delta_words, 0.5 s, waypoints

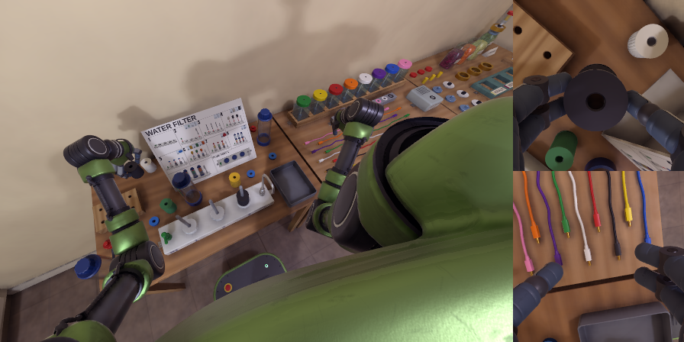R 352 636 522, 24 97 6, 37 -3 -93, 61, tips 0 -39 145, 12 38 146, -12 38 146. L -492 656 399, -24 97 9, 40 2 92, 41, tips 0 28 145, 12 -30 146, -12 -30 146. Base. Camera 830, 0 87 50, 100 0 0

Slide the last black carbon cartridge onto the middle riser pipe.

R right 0 open 1t500500500i500500500m500500500 L right 176 up 82 near 83 tipnear 1 cw 1 close 15t500486496i500513497m500512497 B500500500
